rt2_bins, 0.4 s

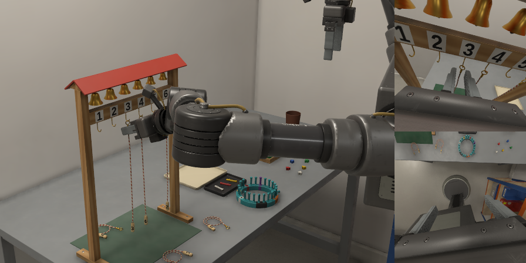R 283 -143 538, 0 0 -100, 0 -100 0, 110. L 734 152 347, 89 -23 -38, -25 -97 0, 20. Base. Camera 49 1229 835, 39 -85 -36, -91 -42 0

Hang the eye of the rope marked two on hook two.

0 128 128 128 128 128 128 0 106 126 127 128 128 128 209 128 128 128
